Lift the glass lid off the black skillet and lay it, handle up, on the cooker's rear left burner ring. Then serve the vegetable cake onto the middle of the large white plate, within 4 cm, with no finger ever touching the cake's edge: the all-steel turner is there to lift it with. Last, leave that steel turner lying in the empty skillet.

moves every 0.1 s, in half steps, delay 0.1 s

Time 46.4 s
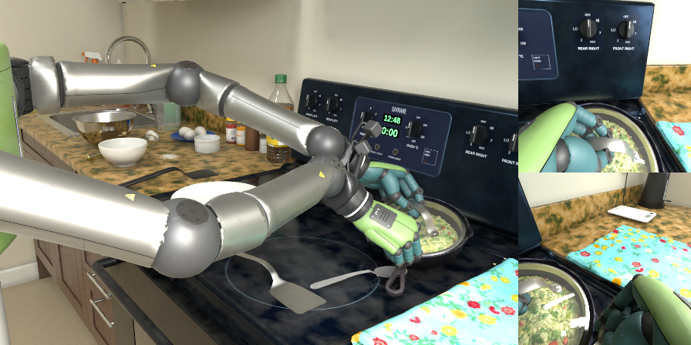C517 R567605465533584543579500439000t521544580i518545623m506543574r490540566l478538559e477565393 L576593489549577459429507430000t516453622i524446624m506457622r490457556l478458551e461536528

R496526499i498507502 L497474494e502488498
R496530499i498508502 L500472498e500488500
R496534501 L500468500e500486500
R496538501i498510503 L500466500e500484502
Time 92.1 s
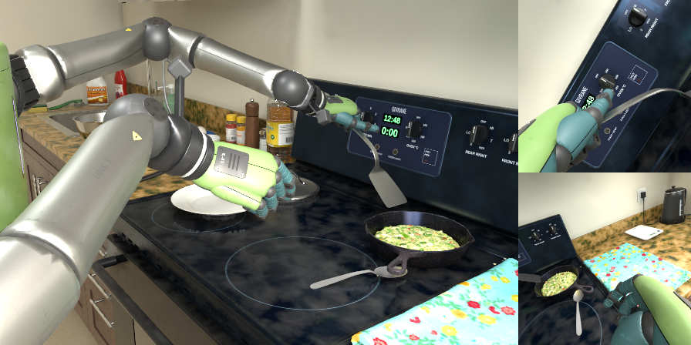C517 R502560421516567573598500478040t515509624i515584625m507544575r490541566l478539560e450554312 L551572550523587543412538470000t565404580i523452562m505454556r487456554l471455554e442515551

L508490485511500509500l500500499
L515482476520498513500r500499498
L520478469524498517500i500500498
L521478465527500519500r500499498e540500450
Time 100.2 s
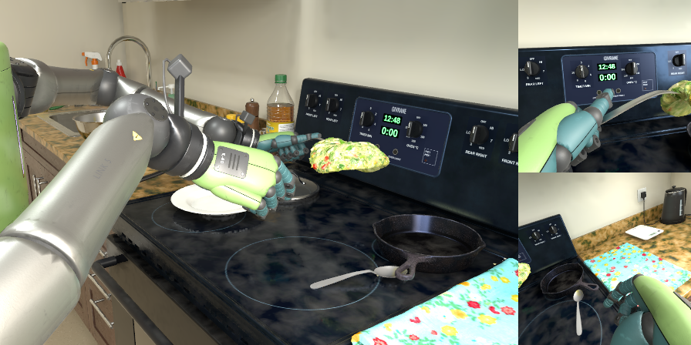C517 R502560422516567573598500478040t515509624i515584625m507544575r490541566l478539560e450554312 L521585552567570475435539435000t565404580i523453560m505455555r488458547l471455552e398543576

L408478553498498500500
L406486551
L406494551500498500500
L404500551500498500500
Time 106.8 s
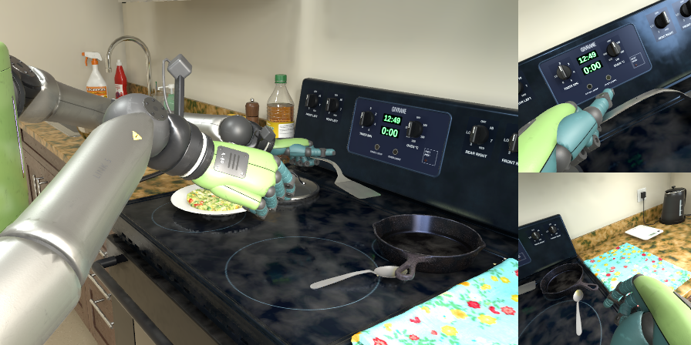C517 R501560422516567573598500478040t515509624i515584625m507544575r490541566l478539560e450554313 L537594545549587499425542449000t565404579i523453560m505455555r488458547l471455552e418565564

L591494439508502503500
L589498442507502505500
L583504444506500503500
L568518452504500501500
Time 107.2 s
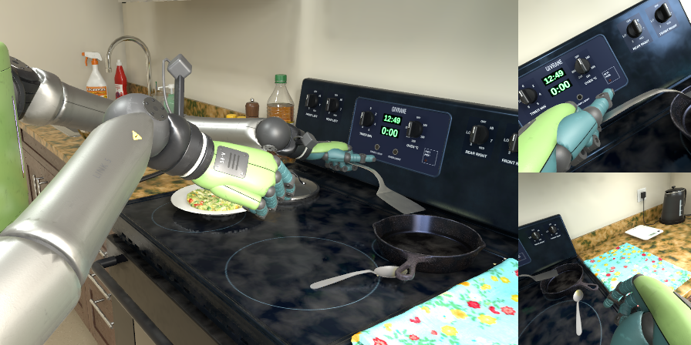C517 R501560422516567573598500478040t515509624i515584625m507544575r490541566l478539560e450554313 L556594533546589504423542452000t565404579i523453560m505455555r488458547l471455552e438567549

L551532463
L533548475498500498500e525512462
L520560481495502497500e512520472
L511564488495500495500e501526478
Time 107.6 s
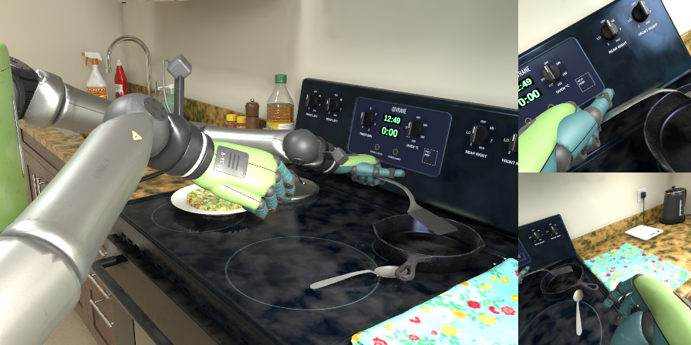C517 R502560422516567573598500478040t515509624i515584625m507544575r490541566l478539560e450554313 L567604525546589503422542453000t565404579i523453560m505455555r488458547l471455552e445570539

L505560491495500495500
L503552494494500497500
L503542495494500497500
L500532498495500497500
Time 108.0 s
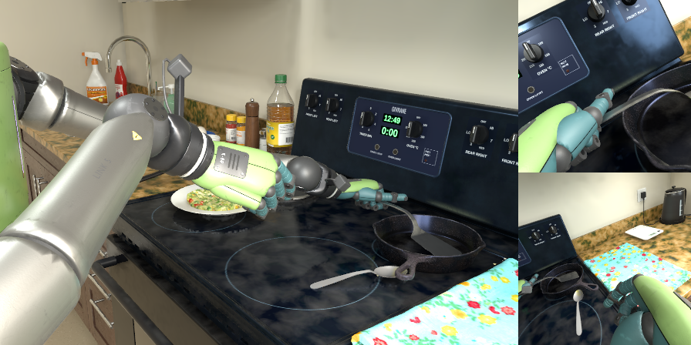C517 R502560422516567573598500478040t515509624i515584625m507544575r490541566l478539560e450554313 L568615523548588500423542451000t565404579i523453560m505455555r488458547l471455552e444575535

L500524498
L500516500
L500512500
L500508500500500500500
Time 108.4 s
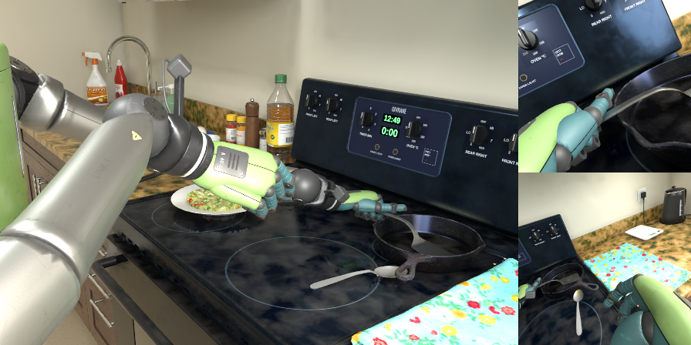C517 R501560421516567573598500478040t515509624i515584625m507544575r490541566l478539560e450554313 L568619523549587499424542451000t565404579i523453560m505455555r488458548l471455552e444577534

hold
hold
L500500500
Li500499498m500499498
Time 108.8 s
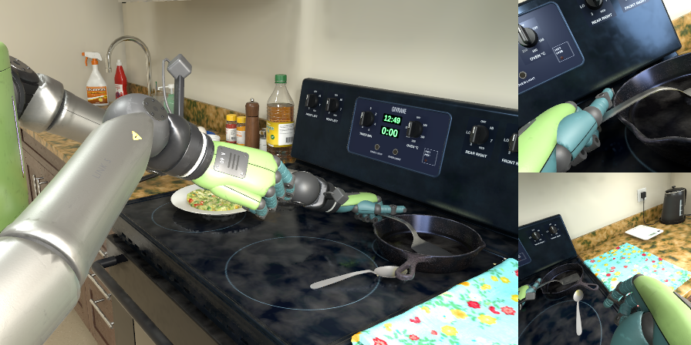C517 R501560422516567573598500478040t515509624i515584625m507544575r490541566l478539560e450554313 L568620523550587498424542450000t565404579i523453560m505455555r488458548l471455552e444577534

Li499501509m500502511r500503511l500502508
Li499489532m500493536r501497535l500494528
Li500472542m500468551r500472553l498481535
Lm501463543r499460546l497474529
Lm501468521r498461526
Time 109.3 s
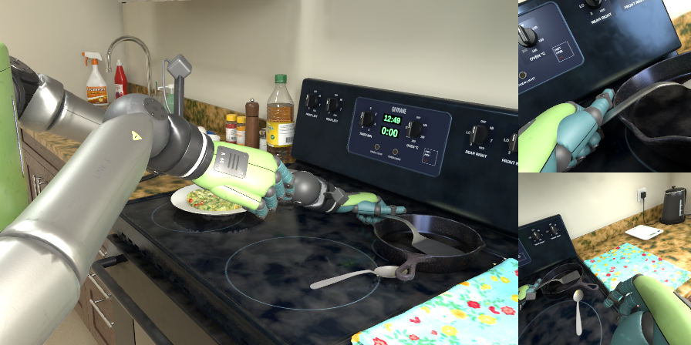C517 R501560421516567573598500478040t515509624i515584625m507544575r490541566l478539560e450554313 L568619523550587499424543451000t565405580i522432601m506432605r488440597l470441587e444577534

Li501488504m499486506r498474510
Lm500493502r499484504
Li500495501r499491502
Lm500497501r500498501
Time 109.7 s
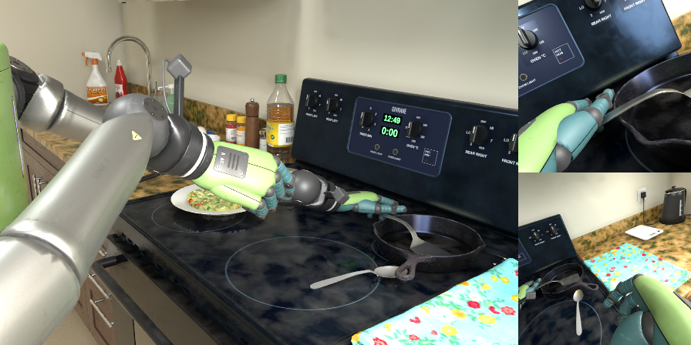C517 R501560421516567573598500478040t515509624i515584625m507544575r490541566l478539560e450554313 L568619523549587499424543451000t565405580i523421605m505418610r486414607l468432591e444577534

Lm499498501r500507499
Lr501509499
hold
Lr500507499
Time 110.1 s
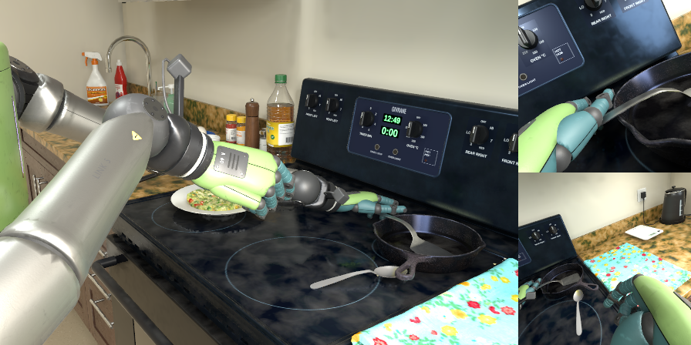C517 R501560421516567573598500478040t515509624i515584625m507544575r490541566l478539560e450554313 L568619523549587499424543451000t565405580i523420605m504415611r487418606l468432591e444577534

L500502500t500500499r500507499
L500496500m500501500
L498482500r500505500
L500466500
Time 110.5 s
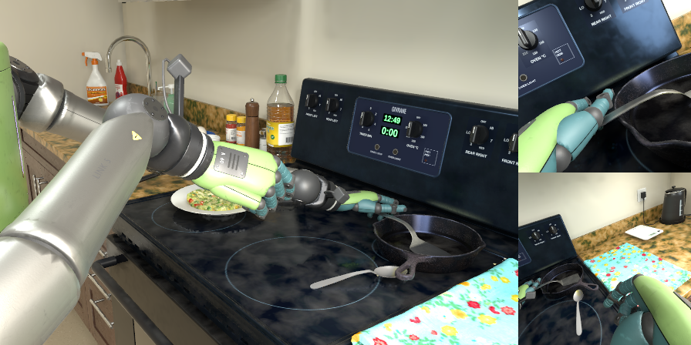C517 R501560422516567573598500478040t515509624i515584625m507544575r490541566l478539560e450554313 L568619523549587499424542451000t564405579i523420605m504416611r487424605l468432591e444577534

L498450498t500500501r500498501
L493442493e497476523
L485436490r500497500e494476527
L476432485e490480530
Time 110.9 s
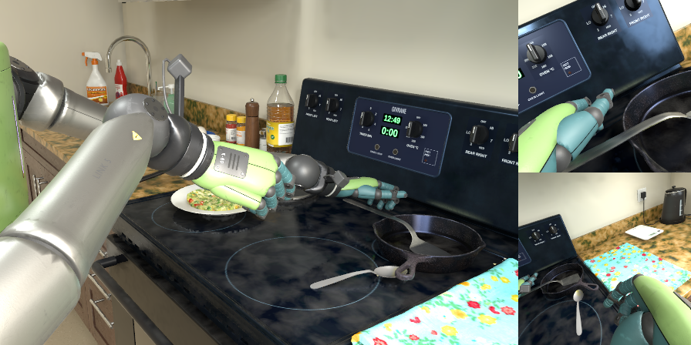C517 R501560422516567573598500478040t515509624i515584625m507544575r490541566l478539560e450554313 L567607522549587499424543451000t565405580i523420605m504416611r487423606l468432591e443572539

L467432478r500499500e488482528
L460430473e488482528
L460432473e489482524
L465440477e493484519
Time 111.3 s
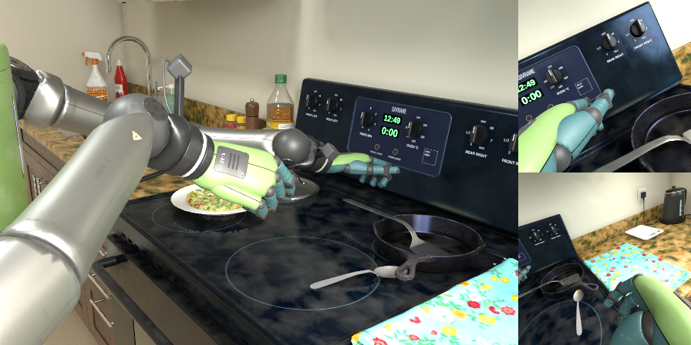C517 R501560422516567573598500478040t515509624i515584625m507544575r490541566l478539560e450554313 L559592517550587499424543451000t564405580i523420605m504416611r487422606l468432591e440568545

L473454481
L480470489
L489482493
hold
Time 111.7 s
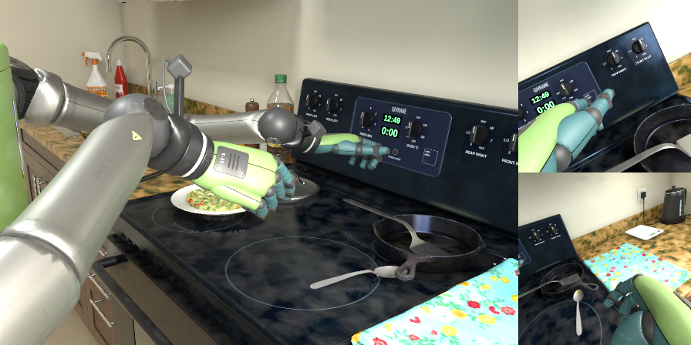C517 R501560421516567573598500478040t515509624i515584625m507544575r490541566l478539560e450554313 L554583513549587499424542451000t564405580i523420605m504416611r487422606l468432591e440567547

hold
hold
hold
hold
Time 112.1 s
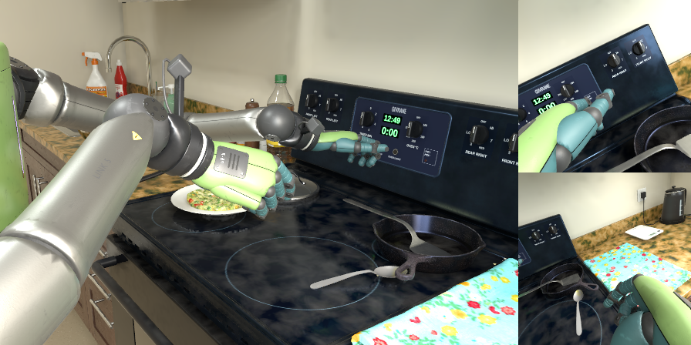C517 R501560422516567573598500478040t515509624i515584625m507544575r490541566l478539560e450554313 L554582513549587499424542451000t564405580i523420605m504416611r487422606l468432591e440567547

hold
hold
hold
hold
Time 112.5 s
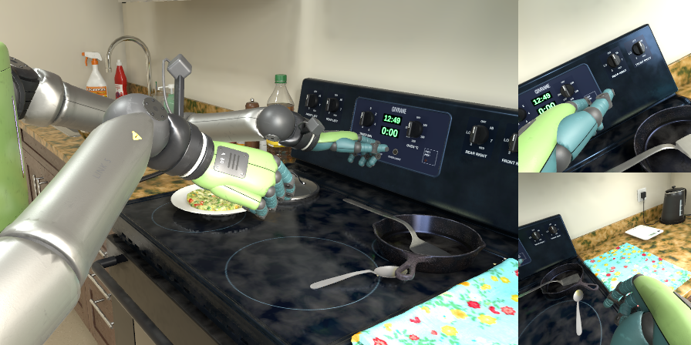C517 R501560422516567573598500478040t515509624i515584625m507544575r490541566l478539560e450554313 L554582513549587499424542451000t564405580i523420605m504416611r487422606l468432591e440567547

hold
hold
hold
hold
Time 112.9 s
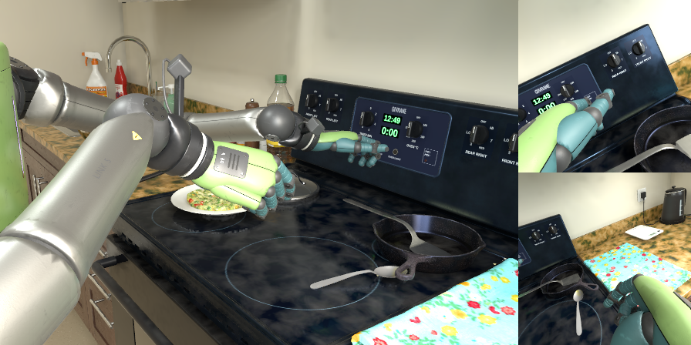C517 R501560422516567573598500478040t515509624i515584625m507544575r490541566l478539560e450554313 L554582513549587499424542451000t564405580i523420605m504416611r487422606l468432591e440567547

done
